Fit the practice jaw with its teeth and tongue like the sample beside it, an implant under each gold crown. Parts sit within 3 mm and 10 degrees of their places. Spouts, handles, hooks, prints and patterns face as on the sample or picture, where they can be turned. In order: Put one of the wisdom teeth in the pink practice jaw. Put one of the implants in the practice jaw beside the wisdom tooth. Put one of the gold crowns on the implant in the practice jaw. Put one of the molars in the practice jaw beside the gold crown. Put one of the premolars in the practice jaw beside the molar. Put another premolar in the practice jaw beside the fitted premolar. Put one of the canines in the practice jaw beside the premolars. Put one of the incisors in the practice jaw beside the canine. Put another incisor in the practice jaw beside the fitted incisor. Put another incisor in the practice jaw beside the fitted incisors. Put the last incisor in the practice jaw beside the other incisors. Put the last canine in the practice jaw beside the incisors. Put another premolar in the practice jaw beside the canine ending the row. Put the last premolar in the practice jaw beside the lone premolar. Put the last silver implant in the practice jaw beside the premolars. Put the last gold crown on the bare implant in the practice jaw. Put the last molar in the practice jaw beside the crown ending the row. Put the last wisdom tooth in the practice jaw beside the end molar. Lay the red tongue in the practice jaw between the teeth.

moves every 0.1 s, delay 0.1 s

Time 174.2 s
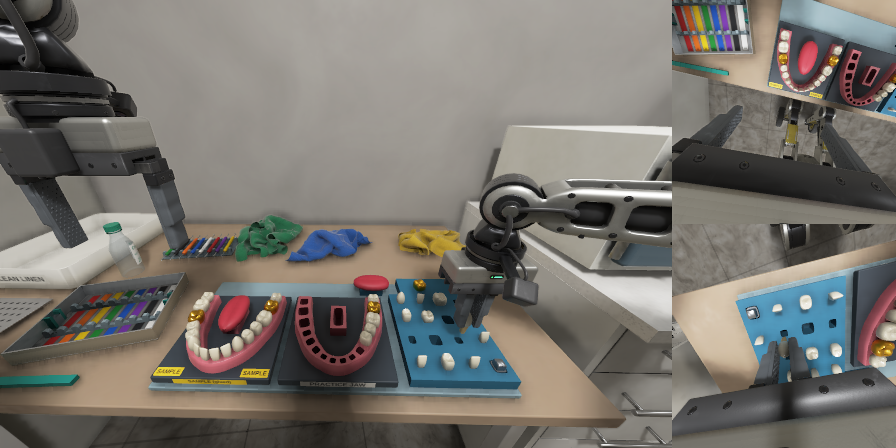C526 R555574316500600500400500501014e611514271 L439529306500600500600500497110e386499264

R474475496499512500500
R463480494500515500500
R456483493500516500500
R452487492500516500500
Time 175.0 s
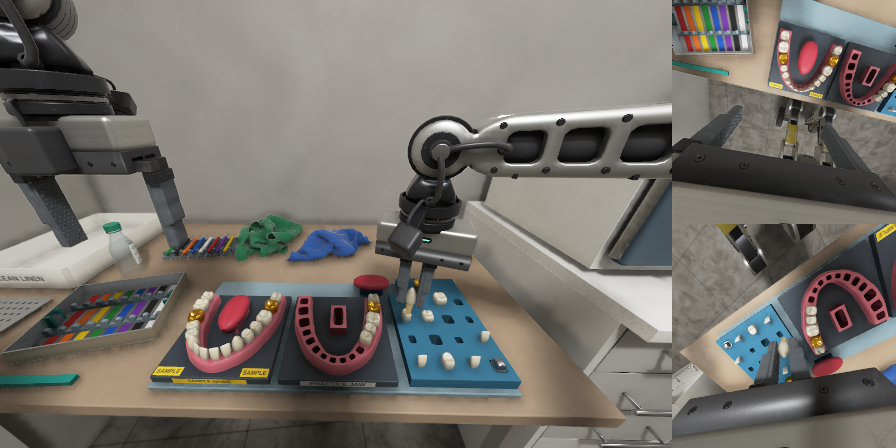C526 R525558311500600500408500539014e590499282 L439529306500600500600500497110e386499264

R461517494500516501500e467497513
R477530496500516501500
R492538498500515500500
R500534500500513500500
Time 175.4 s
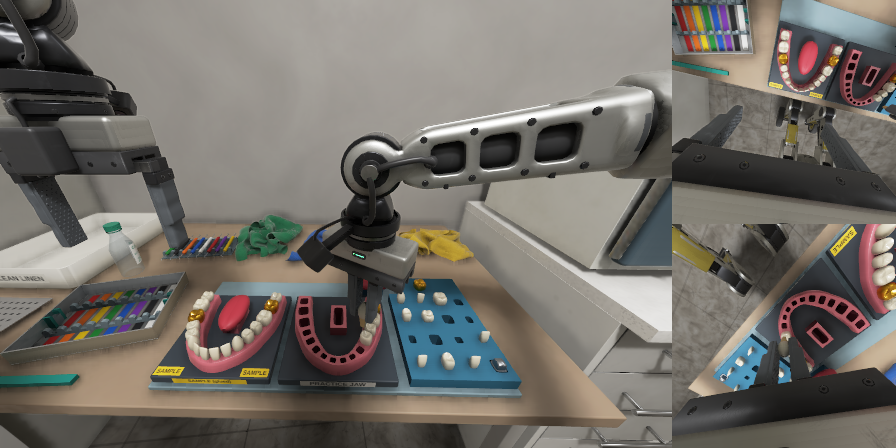C526 R509563309500600500418500557014e576497288 L439529306500600500600500497110e386499264

R501523500500509501500
R501511500501505501500
R500504500
hold
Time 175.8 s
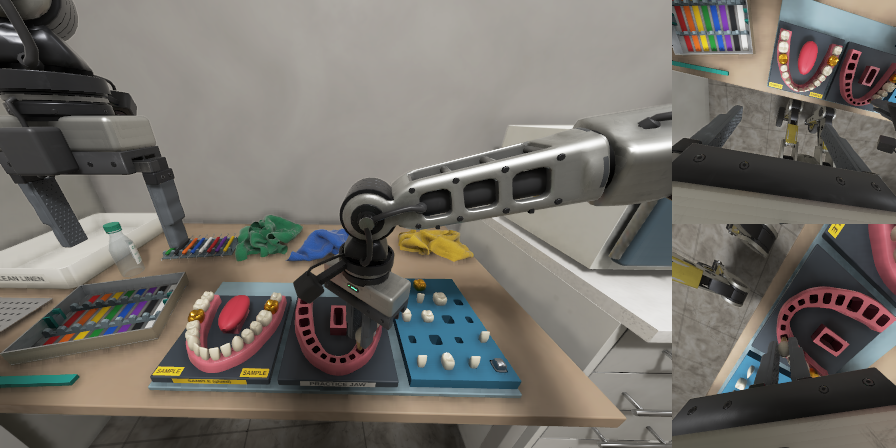C526 R509576309500600500429500570014e576501290 L439529306500600500600500497110e386499264

R500500500
R501500500
R501504500
R501508499499499499500
R501511499
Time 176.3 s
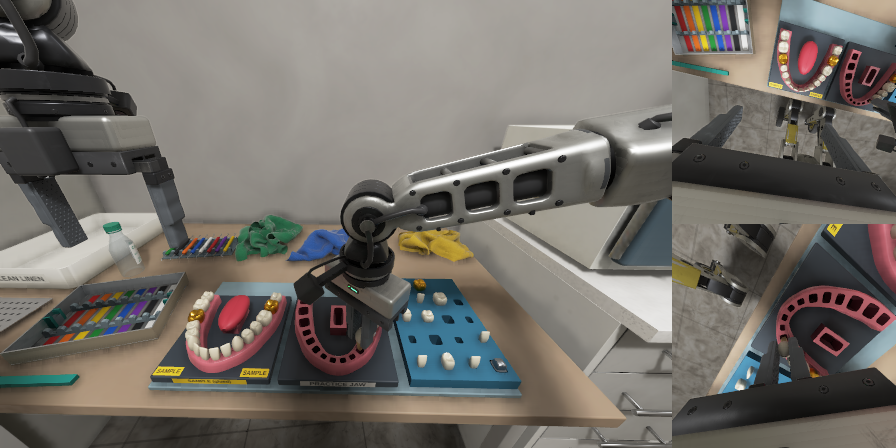C526 R509576309500600500429499570014e576501290 L439529306500600500600500497110e386499264

R500512500500500500500
R500513500
R500514500
R500514500e497503502
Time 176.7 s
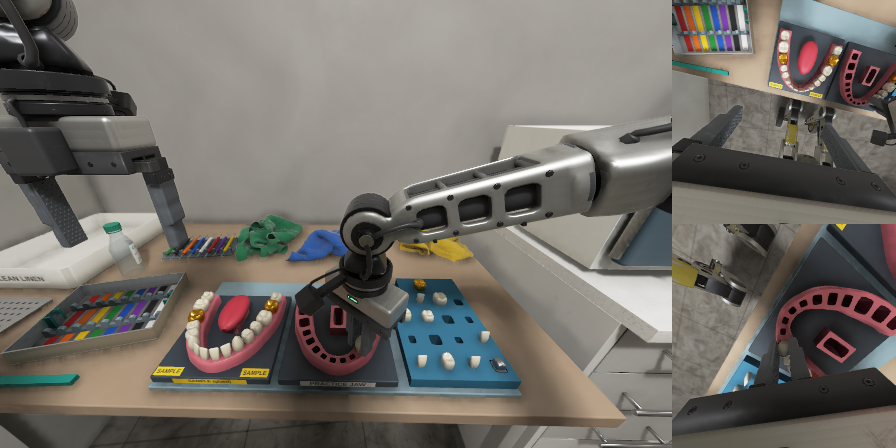C526 R509581309500600500428500570014e575503292 L439529306500600500600500497110e386499264

R501513500
R501514500
hold
hold
R501507500
